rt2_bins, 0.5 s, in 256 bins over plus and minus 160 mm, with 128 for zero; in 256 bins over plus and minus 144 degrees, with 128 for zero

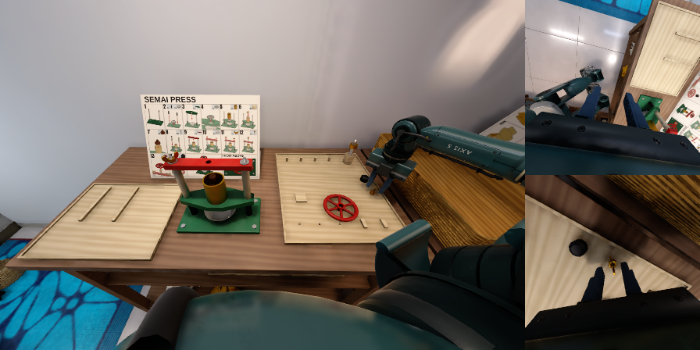R 327 -549 45, -1 -1 -100, -95 -31 1, 30. L 326 271 301, 0 0 -100, 91 -41 0, 42. Base. Head -24 42. Camera 106 -34 466, 68 -30 -67, -41 -91 0

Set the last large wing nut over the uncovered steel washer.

0 129 127 108 128 128 128 184 128 128 128 128 128 128 158 128 128 128 128 128
